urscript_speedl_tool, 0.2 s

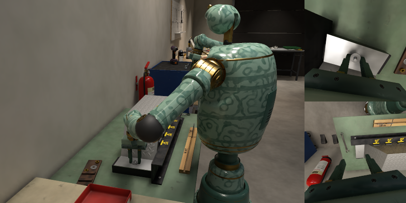R 268 306 1625, -25 97 1, -7 -1 -100, 60. L -83 611 989, 1 100 1, -99 0 15, 30. Base. Camera 667, 0 31 95, 100 0 0

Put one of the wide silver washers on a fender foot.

speedl(in_tool([0.000, 0.000, 0.000, 0.00, 0.00, 0.00]), a=5) # right
rq_move(115) # right
speedl(in_tool([0.002, 0.003, 0.002, 0.00, 0.00, 0.00]), a=5) # left
rq_move(255) # left
set_base([0.000, 0.000, 0.00])
